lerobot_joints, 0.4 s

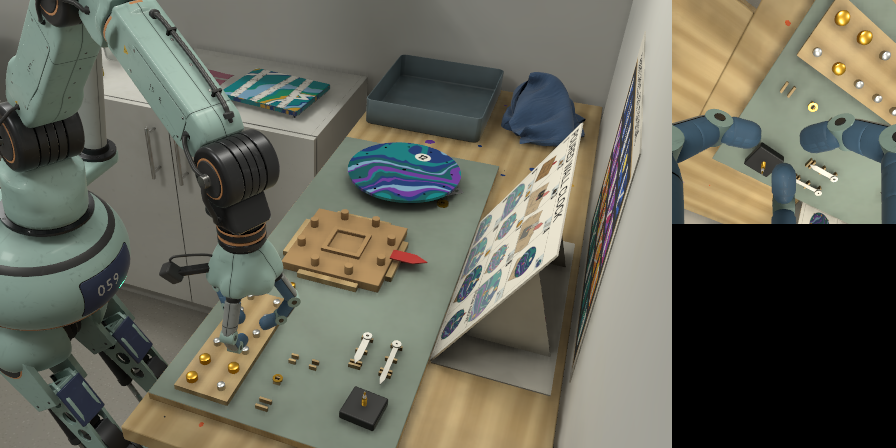R joints 25 24 87 4 60 -121, 477 -221 179, 0 0 -100, -8 100 0, 30, tips 0 -26 134, 18 10 132, -18 10 132. Torso joints 265. Base. Camera 815 -820 836, -28 77 -58, 94 35 2
{"j1.pos": 24.8, "j2.pos": 24.3, "j3.pos": 87.4, "j4.pos": 4.0, "j5.pos": 60.4, "j6.pos": -121.0, "grip.pos": 21, "thumb_x.pos": 0.0, "thumb_y.pos": -26.3, "thumb_z.pos": 133.6, "index_x.pos": 18.4, "index_y.pos": 10.4, "index_z.pos": 132.0, "middle_x.pos": -18.4, "middle_y.pos": 10.4, "middle_z.pos": 132.0, "t1.pos": 264.9, "forward.pos": 0.0, "left.pos": 0.0, "turn_left.pos": 0.0}

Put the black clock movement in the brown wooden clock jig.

{"j1.pos": 21.9, "j2.pos": 29.5, "j3.pos": 81.9, "j4.pos": 3.5, "j5.pos": 60.5, "j6.pos": -118.5, "grip.pos": 22, "thumb_x.pos": 0.0, "thumb_y.pos": -23.4, "thumb_z.pos": 132.7, "index_x.pos": 20.1, "index_y.pos": 11.2, "index_z.pos": 132.6, "middle_x.pos": -20.1, "middle_y.pos": 11.2, "middle_z.pos": 132.6, "t1.pos": 264.9, "forward.pos": 0.0, "left.pos": 0.0, "turn_left.pos": 0.0}
